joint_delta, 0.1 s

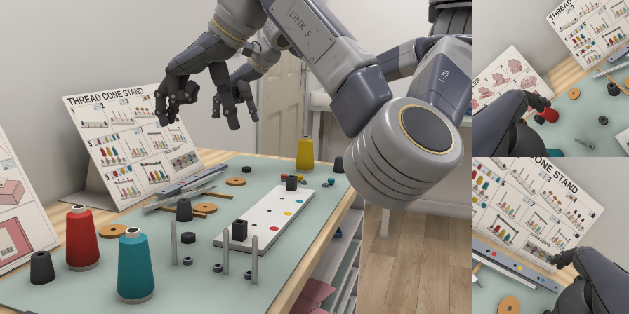R joints 19 74 -65 84 37 -93 57, 593 -73 189, 0 0 -100, 99 -12 0, 96, tips 15 -12 123, 23 106 124, 6 106 125, -10 40 66, -21 39 60. L joints 73 71 -51 108 66 -97 18, 456 358 254, 0 0 -100, -100 0 0, 96, tips 15 12 123, 23 -106 124, 6 -106 125, -10 -40 66, -21 -39 60. Torso joints 571. Base. Camera 117 961 372, 40 -88 -25, -91 -42 0

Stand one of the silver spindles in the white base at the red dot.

R500500500500500500500500t500500500i500500500m500500500r500500500l500500501 L502487493492498512475496t500493501i500511501m500508500r500500500l500500501 B500500500
